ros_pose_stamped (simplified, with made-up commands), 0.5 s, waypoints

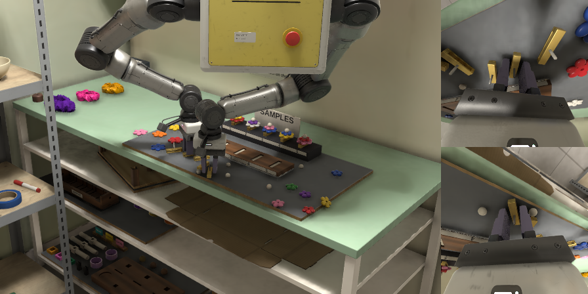R 172 133 36, 0 0 -100, 5 100 0, 22. L 305 198 36, 0 0 -100, 94 35 0, 21. Base. Camera -1465 89 836, 91 1 -41, 1 -100 1
right_pose: {position: {x: 0.1720, y: 0.1327, z: 0.0359}, orientation: {x: -0.026, y: -1.000, z: 0.001, w: 0.001}}
right_gripper: {position: 0.0216}
left_pose: {position: {x: 0.3055, y: 0.1983, z: 0.0356}, orientation: {x: -0.572, y: -0.821, z: -0.001, w: 0.001}}
left_gripper: {position: 0.0212}
base: {forward: 0.0000, left: 0.0000, turn_left: 0.000}

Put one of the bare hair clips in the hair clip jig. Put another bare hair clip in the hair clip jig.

right_pose: {position: {x: 0.1721, y: 0.1330, z: 0.0308}, orientation: {x: -0.026, y: -1.000, z: 0.001, w: 0.001}}
left_pose: {position: {x: 0.3057, y: 0.1982, z: 0.0302}, orientation: {x: -0.571, y: -0.821, z: -0.001, w: 0.001}}
